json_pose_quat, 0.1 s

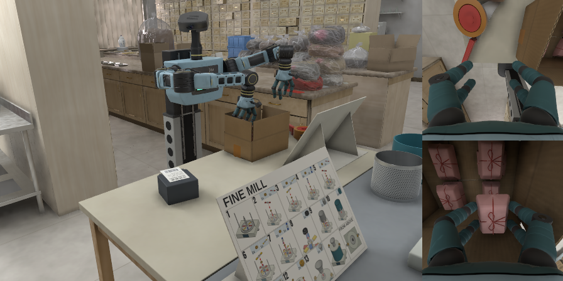R 439 -43 945, -9 -5 -99, -3 -100 5, 48, tips 19 -31 130, 19 33 131, -19 33 131, -19 -31 131. L 451 243 1042, -8 6 -99, -3 -100 -5, 64, tips 19 40 131, 19 -41 131, -19 -40 131, -19 40 131. Base. Camera 1489 -1193 1396, -71 63 -33, 67 74 -3
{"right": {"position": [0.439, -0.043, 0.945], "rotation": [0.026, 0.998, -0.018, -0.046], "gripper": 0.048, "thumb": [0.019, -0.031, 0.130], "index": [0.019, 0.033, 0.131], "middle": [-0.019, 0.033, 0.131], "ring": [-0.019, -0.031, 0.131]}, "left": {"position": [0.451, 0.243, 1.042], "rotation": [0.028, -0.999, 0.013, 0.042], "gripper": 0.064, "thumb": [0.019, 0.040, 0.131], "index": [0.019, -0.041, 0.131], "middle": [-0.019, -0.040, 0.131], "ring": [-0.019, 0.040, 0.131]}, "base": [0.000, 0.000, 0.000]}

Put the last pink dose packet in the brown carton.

{"right": {"position": [0.435, -0.047, 0.885], "rotation": [0.026, 0.998, -0.017, -0.045], "gripper": 0.033, "thumb": [0.019, -0.024, 0.130], "index": [0.019, 0.020, 0.129], "middle": [-0.019, 0.020, 0.129], "ring": [-0.019, -0.019, 0.129]}, "left": {"index": [0.019, -0.040, 0.131]}}
